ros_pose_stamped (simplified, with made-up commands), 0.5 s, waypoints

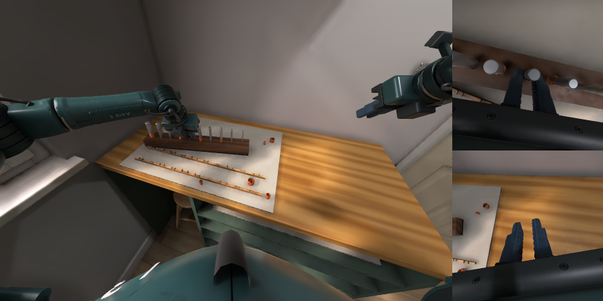R 472 -349 232, 64 0 -76, 0 -100 0, 15. L 589 158 67, 47 -5 -88, -10 -100 1, 15. Base. Head 1 42. Camera 112 2 418, 74 2 -67, 3 -100 0
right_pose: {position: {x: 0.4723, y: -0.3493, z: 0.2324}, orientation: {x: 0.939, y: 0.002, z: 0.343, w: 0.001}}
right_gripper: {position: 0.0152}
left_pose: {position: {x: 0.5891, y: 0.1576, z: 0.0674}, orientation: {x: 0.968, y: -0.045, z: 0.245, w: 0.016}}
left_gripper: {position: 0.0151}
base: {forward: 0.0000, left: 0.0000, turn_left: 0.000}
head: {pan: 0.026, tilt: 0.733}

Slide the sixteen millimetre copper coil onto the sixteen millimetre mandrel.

right_pose: {position: {x: 0.4727, y: -0.3494, z: 0.2323}, orientation: {x: 0.939, y: 0.002, z: 0.343, w: 0.001}}
left_pose: {position: {x: 0.5892, y: 0.1575, z: 0.0545}, orientation: {x: 0.969, y: -0.046, z: 0.243, w: 0.016}}
left_gripper: {position: 0.0004}
base: {forward: 0.0001, left: 0.0002, turn_left: 0.000}
